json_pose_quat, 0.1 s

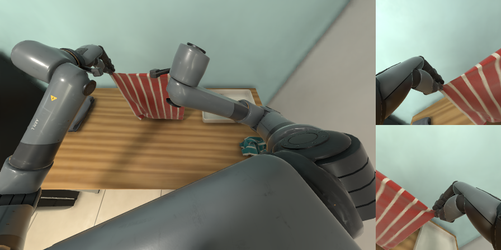R 520 -176 1188, 37 -15 -92, 85 -34 40, 0, tips 11 37 123, 24 48 124, 6 53 126, -13 47 121. L 635 88 1189, 38 -16 -91, -85 34 -41, 0, tips 14 -40 124, 24 -51 125, 6 -50 124, -13 -47 121. Base. Head -22 58. Camera 114 -26 1487, 49 -20 -85, -38 -93 0
{"right": {"position": [0.520, -0.176, 1.188], "rotation": [0.170, 0.810, 0.549, 0.115], "gripper": 0.000, "thumb": [0.011, 0.037, 0.123], "index": [0.024, 0.048, 0.124], "middle": [0.006, 0.053, 0.126], "ring": [-0.013, 0.047, 0.121]}, "left": {"position": [0.635, 0.088, 1.189], "rotation": [0.115, -0.547, 0.810, -0.177], "gripper": 0.000, "thumb": [0.014, -0.040, 0.124], "index": [0.024, -0.051, 0.125], "middle": [0.006, -0.050, 0.124], "ring": [-0.013, -0.047, 0.121]}, "base": [0.000, 0.000, 0.000], "head": [-0.385, 1.011]}

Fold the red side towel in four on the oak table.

{"right": {"position": [0.503, -0.169, 1.171], "rotation": [0.153, 0.814, 0.551, 0.103], "thumb": [0.023, 0.078, 0.101], "index": [0.022, 0.025, 0.111], "middle": [0.006, 0.037, 0.117]}, "left": {"position": [0.618, 0.097, 1.170], "rotation": [0.106, -0.550, 0.814, -0.154], "thumb": [0.024, -0.083, 0.100], "index": [0.022, -0.025, 0.111], "middle": [0.006, -0.038, 0.118]}, "head": [-0.383, 1.011]}
